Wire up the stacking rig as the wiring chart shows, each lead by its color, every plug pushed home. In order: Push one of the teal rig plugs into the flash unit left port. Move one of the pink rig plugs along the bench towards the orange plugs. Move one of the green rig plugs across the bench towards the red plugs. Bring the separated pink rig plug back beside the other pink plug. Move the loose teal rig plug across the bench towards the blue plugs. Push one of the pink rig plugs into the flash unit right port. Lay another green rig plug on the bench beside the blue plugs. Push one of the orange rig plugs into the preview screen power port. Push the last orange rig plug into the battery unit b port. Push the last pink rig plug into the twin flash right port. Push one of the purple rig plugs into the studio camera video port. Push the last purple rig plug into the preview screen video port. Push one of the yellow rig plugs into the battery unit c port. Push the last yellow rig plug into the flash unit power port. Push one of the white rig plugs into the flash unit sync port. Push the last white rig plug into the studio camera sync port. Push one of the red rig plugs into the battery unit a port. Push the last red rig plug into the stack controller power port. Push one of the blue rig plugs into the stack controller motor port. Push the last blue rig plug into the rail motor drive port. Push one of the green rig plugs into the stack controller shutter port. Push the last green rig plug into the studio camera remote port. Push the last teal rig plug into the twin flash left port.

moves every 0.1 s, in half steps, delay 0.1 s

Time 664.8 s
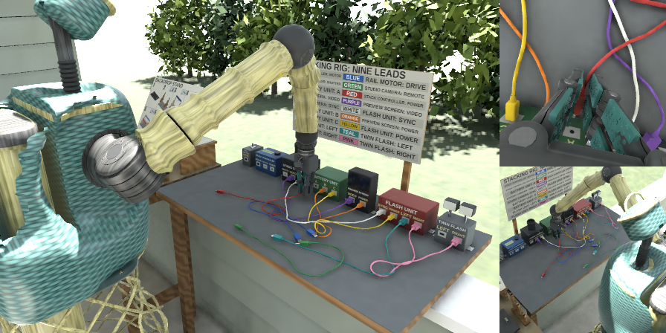C522 R553673610501600500432500574012e530530529

R513498522
R514500520
R513498516
R509498511
R508498509
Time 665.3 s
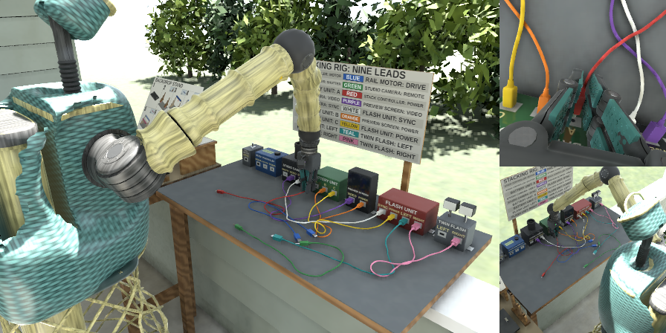C522 R557672615501600500433500574012e531533531

R508500509
R509500511
R511500512
R514500515
R515500516
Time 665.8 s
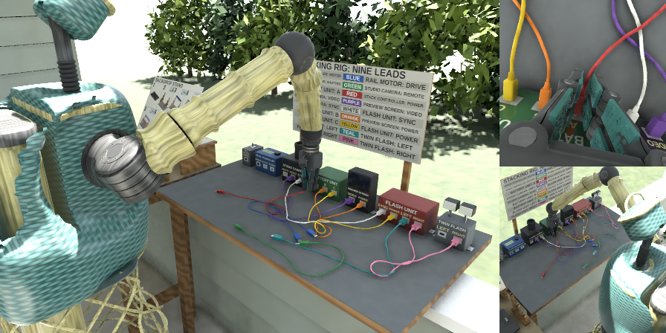C522 R559672616500600500433500574012e531535532

hold
hold
R505500504
R500500500501498498514
R498500499
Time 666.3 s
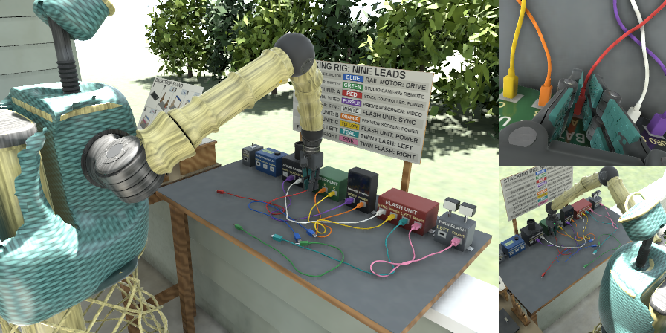C522 R559673617500600500433500574013e531534532

hold
R498498499
R498496499
R492480493
R485464490500500500509e496472478
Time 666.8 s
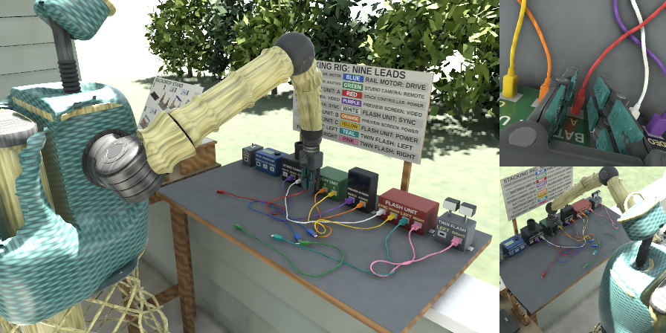C522 R559672617500600500432500573026e530532531

R471462491500490500500
R456472496500478500500
R434486506500460500500
R413492512500444500500
R399498513499436502500
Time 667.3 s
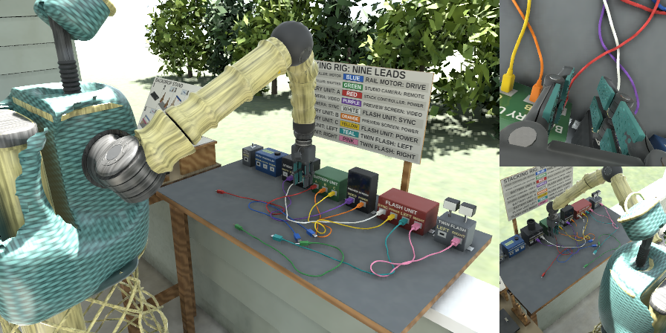C522 R546665616501600501417500556035e527525529

R392500515499430502500e494498510
R389504518499426502500e495502512
R389506518499426502500e491504519
R388506517499426502500e489506522
R388504517502428501500e489508525
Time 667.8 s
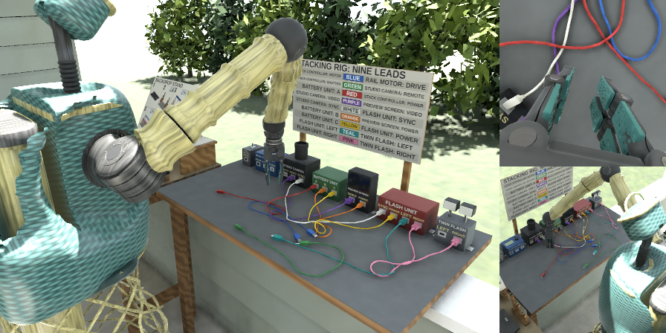C522 R517665620501600500400501491035e524525534

R391504516502428501500e486508528
R392504518499428502500e484512534
R392506518499428502500e483516538
R396506516500432500500e483516538
R410506512500442500500
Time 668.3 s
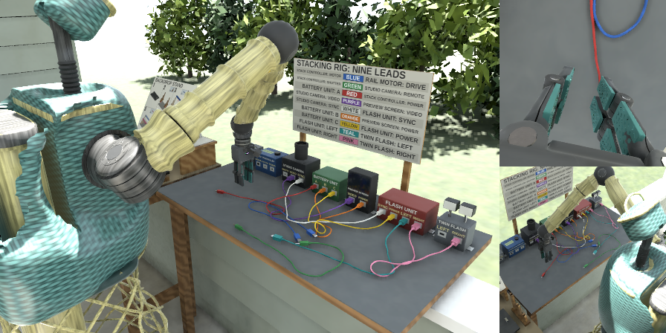C522 R487667625500600500429500430035e519528544

R427508511499454502500
R445510508500470503500
R464512505502484501500
R482506503
R494502500500498500500
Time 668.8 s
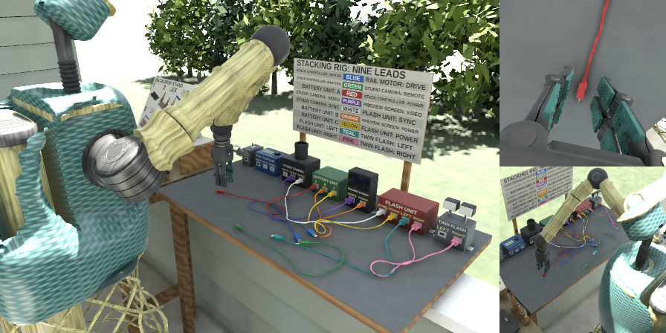C522 R471669627500600500455500411035e515530550

hold
hold
hold
R500514500500500500492
R498530499
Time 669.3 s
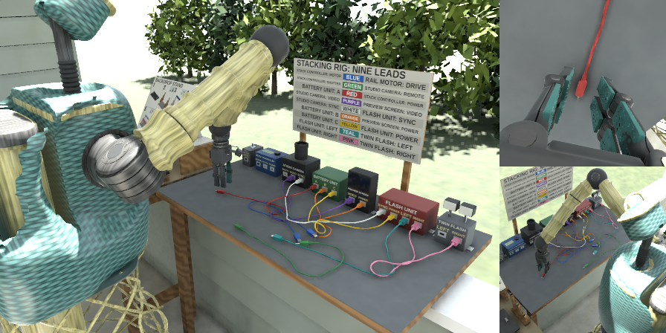C522 R471670627500600500455500411035e515531551

R498532499500498500500e504520511
R500524500
R501520498
R501518498
R500516500
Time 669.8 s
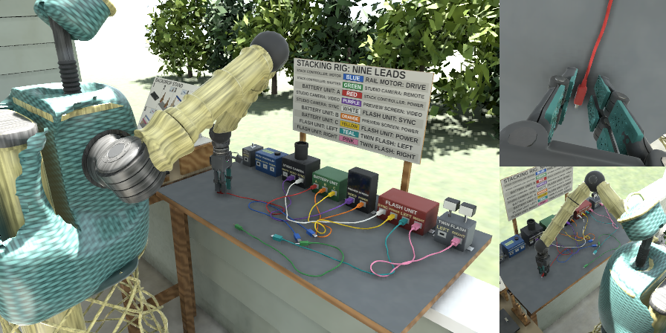C522 R471677627500600500456500410027e516535553

R499514502
R499508502
R500504500
hold
R498500499500500500473
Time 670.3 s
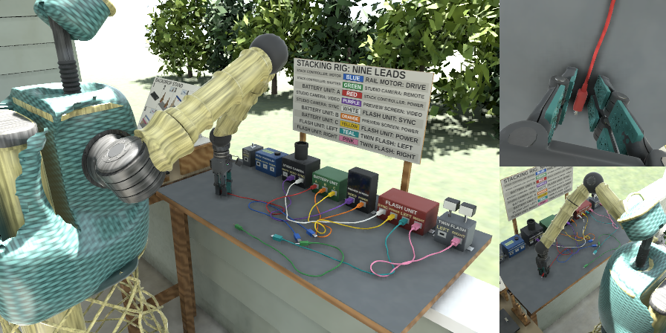C522 R471680627500600500456500410027e515537555

hold
R500500500
hold
hold
hold
hold
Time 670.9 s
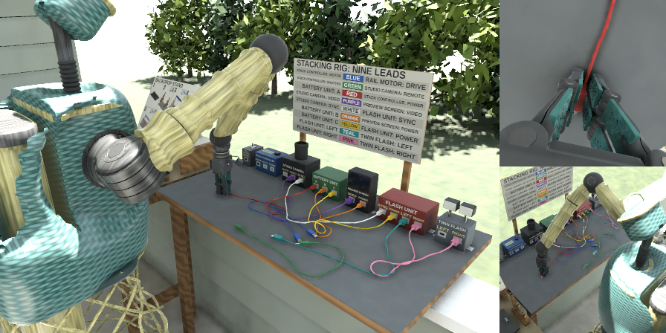C522 R471680627500600500456500410012e515537555

hold
R499480502
R499458502
R502444501500504500500e508472472
R506444502500510500500
R518456510499526502500
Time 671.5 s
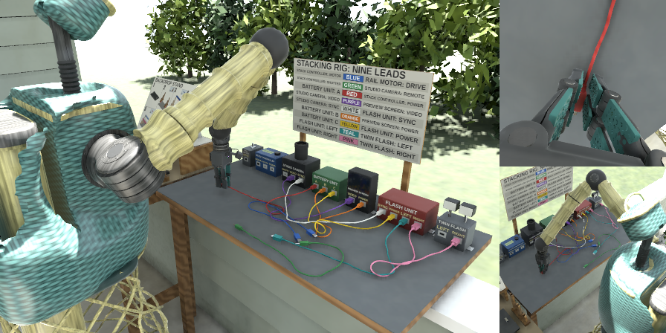C522 R472669627500600500453501412012e516531550

R529468522499546502500
R540480530500566500500e489486501
R548484533501576498500e485486505
R554490536501582498500e481488510
R554492539500584500500
